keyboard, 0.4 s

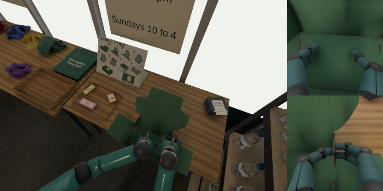R 181 838 256, 26 71 65, 92 2 -39, 0, tips 0 -9 130, 12 6 130, -12 6 128. L 41 883 263, 17 86 49, 92 4 -40, 85, tips 0 49 145, 12 -50 147, -12 -56 145. Base. Camera 904, 1 83 56, 100 -2 0

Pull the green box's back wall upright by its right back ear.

R> a13 f14 s26 k2 L> x1
